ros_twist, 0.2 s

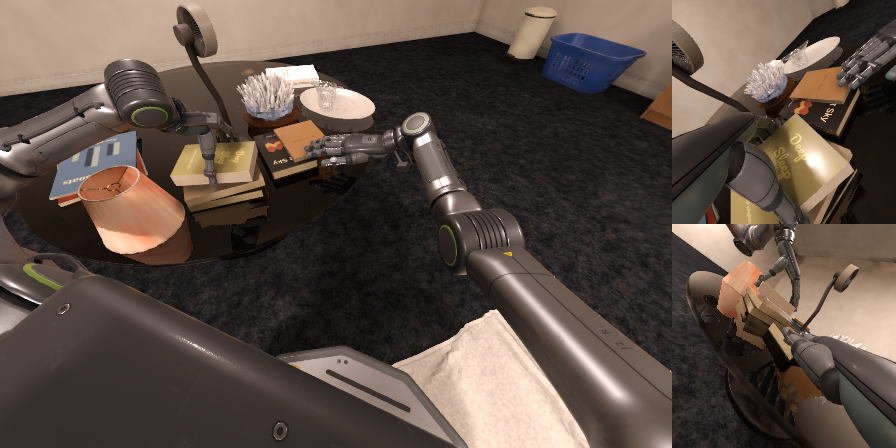R 695 247 -18, -4 40 -92, -17 90 40, 35, tips 66 124 89, 32 171 115, 5 182 121, -21 173 115, -47 147 101. L 503 496 87, 1 2 -100, -94 -33 -2, 114, tips 16 9 147, 28 -149 136, 3 -131 149, -18 -128 145, -44 -143 105. Camera 125 32 483, 59 24 -77, 38 -92 0

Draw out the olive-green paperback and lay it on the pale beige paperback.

right_twist: {linear: {x: 0.000, y: 0.000, z: 0.000}, angular: {x: 0.00, y: 0.00, z: 0.00}}
right_gripper: {position: 0.020}
right_thumb: {thumb_x: 0.000, thumb_y: 0.000, thumb_z: 0.000}
right_index: {index_x: 0.000, index_y: 0.000, index_z: 0.000}
right_middle: {middle_x: 0.001, middle_y: -0.002, middle_z: 0.009}
right_ring: {ring_x: 0.000, ring_y: 0.000, ring_z: 0.000}
right_little: {little_x: 0.000, little_y: 0.000, little_z: 0.000}
left_twist: {linear: {x: 0.000, y: -0.002, z: -0.024}, angular: {x: 0.00, y: 0.00, z: 0.00}}
left_gripper: {position: 0.114}
left_thumb: {thumb_x: 0.000, thumb_y: 0.000, thumb_z: 0.000}
left_index: {index_x: 0.000, index_y: 0.000, index_z: 0.000}
left_middle: {middle_x: 0.000, middle_y: 0.000, middle_z: 0.000}
left_ring: {ring_x: 0.000, ring_y: 0.000, ring_z: 0.000}
left_little: {little_x: 0.000, little_y: 0.000, little_z: 0.000}
